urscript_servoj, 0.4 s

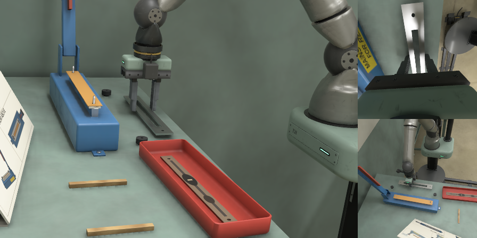R joints 26 32 19 106 -15 44 -89, 531 -95 21, 0 0 -100, -100 -1 0, 39. Torso joints 444. Camera 916 1164 422, -34 -89 -31, -94 33 9
servoj([0.4540, 0.5570, 0.3360, 1.8583, -0.2585, 0.7666, -1.5589])
rq_move(163)
set_torso([0.444])

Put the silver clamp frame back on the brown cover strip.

servoj([0.4791, 0.4477, 0.3794, 1.7492, -0.1963, 0.9792, -1.6045])
rq_move(187)
